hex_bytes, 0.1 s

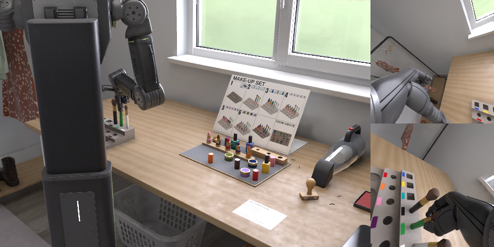R -307 611 1759, 2 100 -1, -8 1 100, 9, tips 12 26 105, 20 47 105, 6 48 106, -9 36 48, -18 35 43. L -490 160 1831, 0 100 0, 13 0 -99, 81, tips 13 10 103, 18 -89 104, 3 -90 105, -11 -90 102, -24 -88 86. Base. Camera 1511, 0 36 93, 100 0 0

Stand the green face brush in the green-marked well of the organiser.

800800800800800800D878007E980280180E80180080F801800800800800800800800800800800800800000800800800800800800800800800800800800800800800800800800
